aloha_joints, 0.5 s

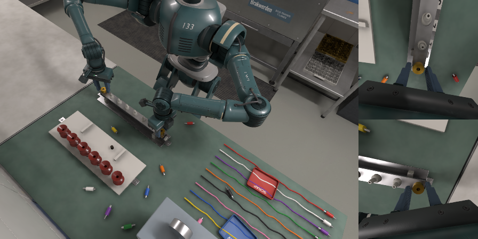R joints 105 41 -114 111 -84 74 41, 419 -163 69, 0 0 -100, 44 -90 0, 36. L joints 88 49 -92 113 -93 87 -29, 415 186 69, -1 0 -100, -100 6 1, 36. Torso joints 380. Base. Camera 780 478 834, -49 -29 -82, -61 78 9
[1.528, 0.851, -1.613, 1.976, -1.620, 1.512, -0.505, 0.32, 1.831, 0.724, -1.981, 1.944, -1.467, 1.284, 0.707, 0.32, 0.380, 0.000, 0.000, 0.000]

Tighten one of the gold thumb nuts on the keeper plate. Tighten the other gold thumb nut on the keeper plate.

[1.532, 0.850, -1.618, 1.979, -1.620, 1.510, 0.605, 0.32, 1.797, 0.733, -1.941, 1.941, -1.482, 1.312, -0.400, 0.32, 0.380, 0.000, 0.000, 0.000]
